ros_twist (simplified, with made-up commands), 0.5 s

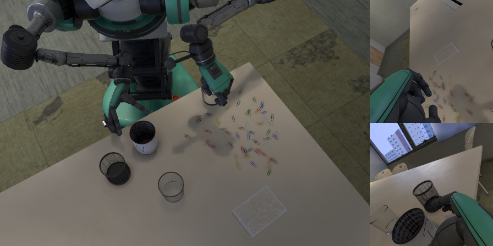R 511 28 93, 71 56 -43, 61 -79 -1, 96, tips 15 -12 123, 21 104 125, 4 107 125, -13 107 122, -28 104 102. L 508 302 214, 0 -1 -100, -79 -61 1, 8, tips 17 -30 107, 18 -63 108, 7 -43 74, -10 -40 66, -22 -39 60. Camera 1055 248 1145, -45 -4 -89, 3 100 -6

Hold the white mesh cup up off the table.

right_twist: {linear: {x: -0.067, y: -0.049, z: 0.041}, angular: {x: 0.00, y: 0.00, z: 0.00}}
right_gripper: {position: 0.096}
right_thumb: {thumb_x: 0.000, thumb_y: 0.000, thumb_z: 0.000}
right_index: {index_x: 0.000, index_y: 0.000, index_z: 0.000}
right_middle: {middle_x: 0.000, middle_y: 0.000, middle_z: 0.000}
right_ring: {ring_x: 0.000, ring_y: 0.000, ring_z: 0.000}
right_little: {little_x: 0.000, little_y: 0.000, little_z: 0.000}
left_twist: {linear: {x: 0.001, y: -0.001, z: 0.001}, angular: {x: 0.00, y: 0.00, z: -0.02}}
left_gripper: {position: 0.009}
left_thumb: {thumb_x: 0.000, thumb_y: 0.000, thumb_z: 0.000}
left_index: {index_x: 0.000, index_y: 0.000, index_z: 0.000}
left_middle: {middle_x: 0.000, middle_y: 0.000, middle_z: 0.000}
left_ring: {ring_x: 0.000, ring_y: 0.000, ring_z: 0.000}
left_little: {little_x: 0.000, little_y: 0.000, little_z: 0.000}
